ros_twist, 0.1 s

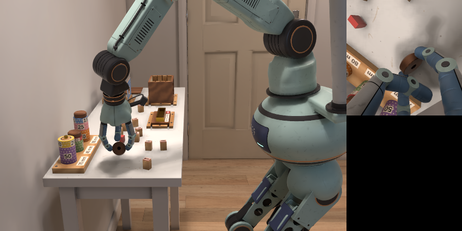R 507 64 54, -2 -30 -95, 9 95 -30, 41, tips 0 29 102, 25 12 152, -25 13 153. Camera 489 1165 501, -12 -94 -32, -99 14 -2

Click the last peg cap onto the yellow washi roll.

twist: {linear: {x: 0.001, y: -0.004, z: 0.001}, angular: {x: -0.68, y: 0.08, z: 0.00}}
gripper: {position: 0.026}
thumb: {thumb_x: 0.000, thumb_y: 0.000, thumb_z: 0.000}
index: {index_x: 0.000, index_y: 0.000, index_z: 0.000}
middle: {middle_x: 0.000, middle_y: 0.000, middle_z: 0.000}
